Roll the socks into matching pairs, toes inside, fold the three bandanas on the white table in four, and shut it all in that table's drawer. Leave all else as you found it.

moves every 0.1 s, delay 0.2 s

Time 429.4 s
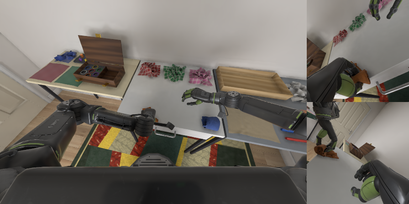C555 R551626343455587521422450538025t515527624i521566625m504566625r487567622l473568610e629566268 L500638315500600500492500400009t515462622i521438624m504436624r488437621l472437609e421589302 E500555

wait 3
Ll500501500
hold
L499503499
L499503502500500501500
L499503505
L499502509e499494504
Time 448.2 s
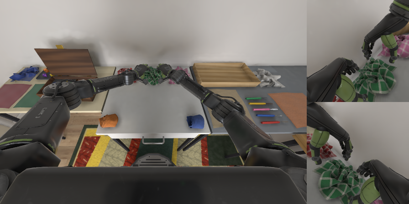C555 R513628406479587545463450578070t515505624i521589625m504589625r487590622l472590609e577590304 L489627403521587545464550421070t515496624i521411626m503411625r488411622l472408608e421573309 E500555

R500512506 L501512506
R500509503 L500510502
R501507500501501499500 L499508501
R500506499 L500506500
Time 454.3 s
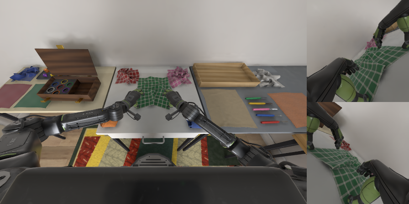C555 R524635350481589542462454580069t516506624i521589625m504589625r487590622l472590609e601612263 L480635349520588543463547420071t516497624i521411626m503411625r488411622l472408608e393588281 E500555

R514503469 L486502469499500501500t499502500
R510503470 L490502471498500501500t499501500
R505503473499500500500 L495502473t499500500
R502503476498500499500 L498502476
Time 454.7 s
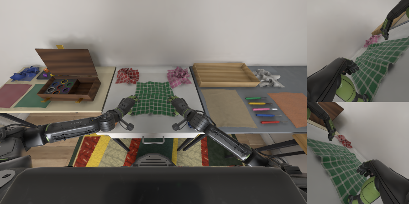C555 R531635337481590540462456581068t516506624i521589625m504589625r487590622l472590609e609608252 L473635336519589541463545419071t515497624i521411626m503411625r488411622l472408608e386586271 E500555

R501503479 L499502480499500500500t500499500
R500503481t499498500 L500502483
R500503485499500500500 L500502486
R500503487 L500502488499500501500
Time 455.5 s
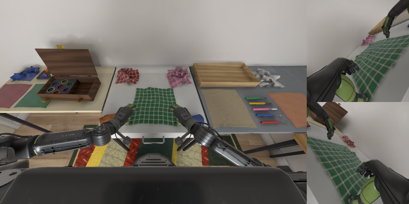C555 R531636322482591538461458582068t514507624i521589625m504589625r487590622l472590609e613606240 L472636322518591539462543418069t515495624i521411626m503411625r488411622l472408608e382585264 E500555

L500502500
Rt501496501
R501501501499500500500t501508501i500493500m500493500r500493500l500493500 L500500501t500495500i500506500m501507500r500507500l500506501
R500493504497502499500t500513501i500488500m500488500r500489500l500488500 L501491505498498501500t500490500i500511500m501512500r500512500l500512501
R499485509495505498500t500511500i500488500m500488500r500489500l500489500 L501484510495495502500i500511500m500512500r500512500l500513500
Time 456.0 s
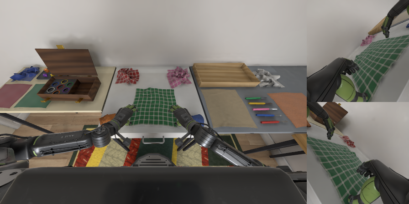C555 R532636321482591538461458582068t515506624i521589625m504589625r487590622l472590609e613606239 L472636321518591538462542418067t515493625i521411626m504411625r488411622l472408608e382586263 E500555

R499488513493508498500t500499500i500499500m499500500l500497500 L501488513493493502500t500491500i500510500m500505500r500505500l500505500
R500496517491509498500t500504499i500497500m500498500r500493500l500496500 L501496517491491502500t500498500i500505500m500504500r500504500l500503500
R500500520489511497500t500503500i500497500m500496500r500497500l500498500 L502500520489489502500t500497500i500503500l500502500
R500501523488512497500t500506499m500496499 L502500523488488503500i500502500m500502500
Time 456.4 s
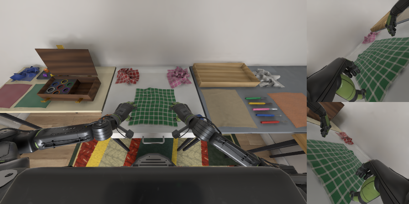C555 R532631325488594531468466588049t515515625i521579625m504580625r487578622l472579609e610609246 L472631325512594532468534412044t515483625i521424626m504423625r488422622l472421609e383585268 E500555

R500502524488512497500t501511498i500492499m500495499 L502501525488488503500t501492498i500505499m500502499e520499531
R500502525488512498500t500503500i500498500m500499500 L502502527488488502500t500499500i500500499m500501500e521496531
R500503524489512498500t500498500i500501500 L502503525489488502500i500499500e521498527
R500504522490510498500t499494501 L502503523490490502500
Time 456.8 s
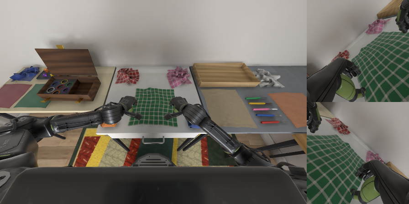C555 R532632335496599515483484597034t516524623i521572625m504574625r487575622l472577609e599614259 L473632335505599516484517403036t515478624i521428625m504426625r488425622l472423609e391586279 E500555

R501504519492509498500 L502503520492492502500t500501500
R501503515494507498500 L502503516493493502500
R500502508497504499500 L501502508
R500501502
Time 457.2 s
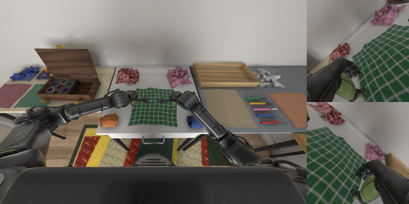C555 R532633343500600501497499600040t515519624i521574625m504575625r487575622l472577609e589615271 L473633344501600502498502400039t515481625i521426625m504426625r488425622l472423609e399586289 E500555

L500501499
L500501499
hold
hold
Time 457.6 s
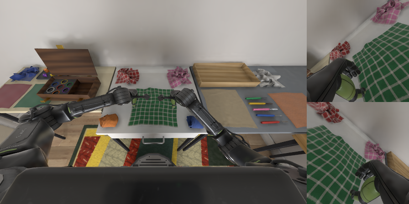C555 R532633345500600500500500600041t515519624i521574625m504575625r487575622l472577609e586615274 L473633345500600500500500400039t515480624i521426625m504426625r488425622l472423609e401586291 E500555

R501502501 L500501500
L500502500
hold
hold
R500501500 L500501500
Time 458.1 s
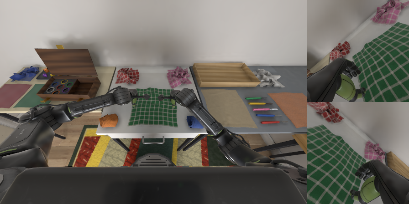C555 R532634345500600500499500600041t515519624i521574625m504575625r487575622l472577609e586615274 L473633346500600500500500400039t515480624i521426625m504426625r488425622l472423609e401586291 E500555

R502505501 L502506501500499500500
R504510502 L504511503
R504512502 L504512502
R503510501 L502510502
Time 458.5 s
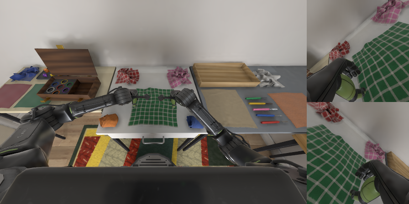C555 R533635346500600500499500600041t515519624i521574625m504575625r487575622l472577609e587615274 L474635346500600500500500400039t515480624i521426625m504426625r488425622l472423609e402586291 E500555

R501508500 L501509501
R500506500 L500507500
R500504499 L500504499
R500502499
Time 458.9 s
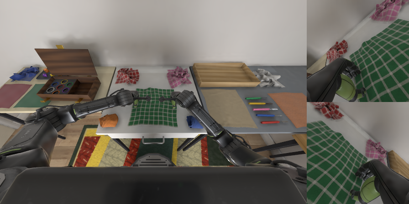C555 R533639346500600500499500600041t515519624i521574625m504575625r487575622l472577609e587615272 L474639347500600500500500400039t515480624i521426625m504426625r488425622l472423609e403588291 E500555

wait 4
R500500499 L500500499
hold
R500500499
L500500499
hold
hold
R500502499 L501502499
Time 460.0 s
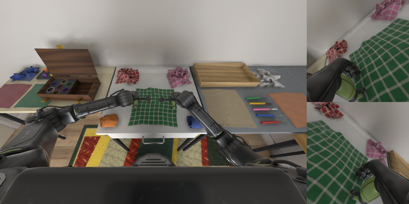C555 R533639346500600500499500600041t515519624i521574625m504575625r487575622l472577609e587615272 L475639347500600500501500400039t515480624i521426625m504426625r488425622l472423609e404589291 E500555

R500503499 L501503499
R500504499 L500504499
R500503499 L500503499
R500503499
hold
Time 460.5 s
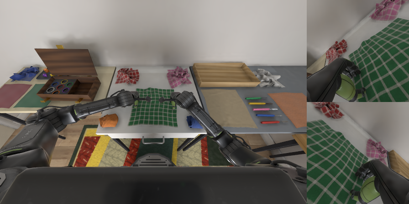C555 R533640346500600500499500600040t515519624i521574625m504574625r487575622l472577609e587616272 L475640347500600500501500400039t515480624i521426625m504426625r488425622l472423609e404589291 E500555

hold
Rt500505500i500496500m500495500r500494500l500495500 L500502500t500495500i500505500m500505500r500505500l500505500
hold
R500504499t500505500i500496500r500494500l500495500 L500503499t500495500i500505500m500505500r500505500l500505500
Rt500504500i500496500m500495500r500494500l500495500 Lt500495500i500505500m500505500r500505500l500505500
Rt500504500i500496500r500494500l500495500 Lt500495500i500505500m500505500r500505500l500505500
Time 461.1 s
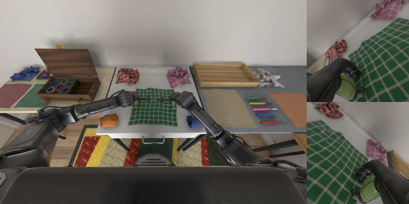C555 R533640347500600500499500600035t515522624i521572625m504571625r487571622l472573609e587616272 L475640347500600500501500400033t515478624i521429625m504430625r488428622l472427609e404589291 E500555

Rt500504500i500496500m500495500r500494500l500495500 Lt500495500i500505500m500505500r500505500l500505500
Rt500505500i500496500m500495500r500494500l500495500 Lt500494500i500505500m500505500r500505500l500505500
Rt501505500i500496500m500495500r500494500l500495500 Lt500494500i500505500m500505500r500505500l500505500
Rt501505500i500496500m500495500r500494500l500495500 Lt500493500i500505500m500505500r500505500l500505500
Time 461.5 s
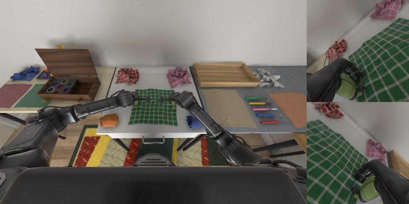C555 R533640347500600500499500600027t514525624i521567625m504566625r487564622l472567609e587616272 L475640347500600500500500400025t515475625i521435625m504435625r488434622l472433609e404589291 E500555

Rt501505500i500496500m500495500r500494499l500495500 Lt500492499i500506500m500505500r500505500l500505500
Rt500505500i500496500m500495500r500494499l500495500 Lt500492499i500506500m500505500r500505500l500505500
Rt500506500i500496500m500495500r500494500l501494500 Lt500492499i500506500m500505500r500505500l501505500
R501503499t500506500i500496500m500495500r500495500l501494500 Li500506500m500505500r500506500l501505500
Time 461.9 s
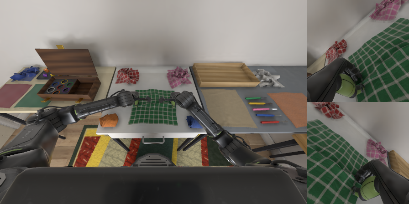C555 R533640347500600500499500600017t515529625i521562625m504560625r487557622l472561609e587616272 L475640347500600500500500400014t515470625i521441626m504441625r488440622l472439609e404589291 E500555

Rt500506500i500496500m500495500r500495500l500494500 Lt500495500i500506500m500505500r500506500l500505500
Rt500507500i500495500m500495500r500495500l500495500 Lt500495500i500506499m500505500r500506500l500505500
R500504499t500507500i500495500m500495500l500495500 Lt500494500i500506498m500505500r500506500l500505500
Rt500508499i500495500m500494499 Lt500497499i500504498m500502499l500504500
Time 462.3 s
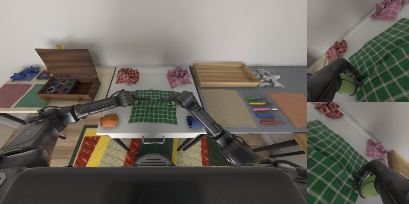C555 R533640347500600500499500600006t515535625i521558625m504554626r487550622l472554609e587616272 L475640347500600500501500400001t515464625i521447626m504447626r488447622l473445609e404589291 E500555

R501504499t501505499i500494500 Lt501489496i499508497m500503498
Rt501504498i500494499m500498499 Lt502482494i499511496m500505497
R501504499i500493498 Lt502478492i498513495m500506497
Rt501513496i500496498m500497498
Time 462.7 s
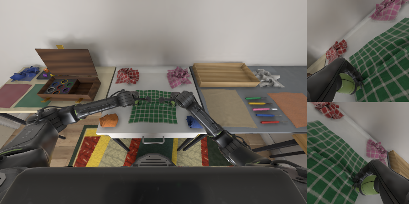C555 R533640347500600500499500600000t514537626i521553626m504551626r487547622l472549609e587616272 L475640347500600500501500400000t515464625i522449626m504449626r488453622l472450609e404589291 E500555

Rt502519494i500493497m500495498
Rt502524492i499491496m501494497
L499503499
L499504499
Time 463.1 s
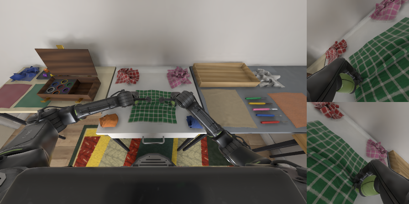C555 R533640347500600500499500600000t515538625i521552626m504549625r487546622l472549609e587616272 L475641347500600500500500400000t512456623i520451625m504452624r488453622l472451609e404589291 E500555

R500504498
Rm500494497
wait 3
L499503499
hold
L499504499
hold
hold
L499503499
hold
L499504499
hold
R500503498
L499503499
